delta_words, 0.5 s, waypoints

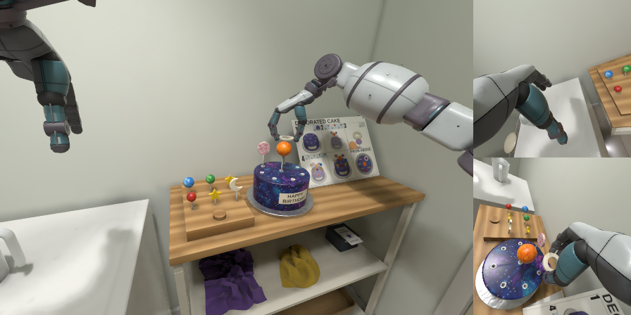R 187 170 681, -1 100 -1, -95 0 32, 49, tips 22 22 153, 30 91 154, 6 92 155. L -306 75 326, 0 100 0, 57 0 -82, 119, tips 21 14 152, 30 -130 154, 6 -130 154. Camera 398, 0 35 94, 100 0 0

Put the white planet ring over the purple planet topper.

R down 13 tipaway 1 cw 1 close 15t501512499i500493499m500496499 L right 0
